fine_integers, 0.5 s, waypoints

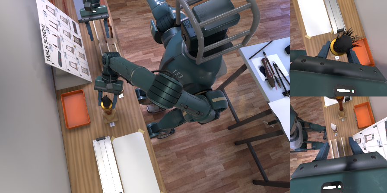R 380 -231 274, -1 61 -79, 100 0 -2, 61. L 423 60 180, 28 54 -79, 89 -46 0, 51. Base. Camera 423 352 986, -20 -32 -92, -95 30 10
38043,-23149,27394,-18440,-18277,-6173,6145,42314,5969,17992,-23007,-13934,-7888,5060,0,0,0

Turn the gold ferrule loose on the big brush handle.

38029,-23132,27404,-18432,-18272,-6180,6145,42388,5969,18010,-14159,-21168,-4864,4063,56,-5,-2
